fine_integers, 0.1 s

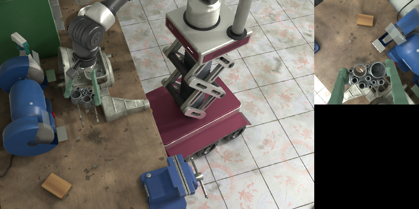R 706 246 269, 22 8 -97, 74 -66 12, 86. Camera 866 943 1244, -31 -47 -83, -86 51 3
70638,24582,26932,28211,12803,3641,8619

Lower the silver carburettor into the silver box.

69002,21116,28459,29044,10376,3430,7684
